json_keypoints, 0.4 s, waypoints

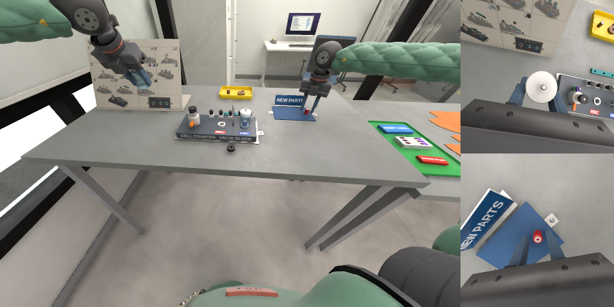R 720 -475 890, 0 0 -100, -70 -71 0, 34. L 728 188 1045, 49 -12 -86, -25 -97 0, 38. Camera 142 -16 1228, 71 -12 -69, -17 -99 0
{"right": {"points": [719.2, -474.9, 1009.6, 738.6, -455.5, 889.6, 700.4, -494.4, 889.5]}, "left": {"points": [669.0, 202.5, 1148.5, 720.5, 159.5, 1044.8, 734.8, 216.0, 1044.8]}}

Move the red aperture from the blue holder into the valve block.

{"right": {"points": [719.6, -475.4, 1007.1, 727.1, -468.2, 887.1, 712.8, -482.8, 887.1]}, "left": {"points": [668.9, 202.5, 1148.6, 721.2, 162.3, 1045.0, 734.1, 213.1, 1045.0]}}
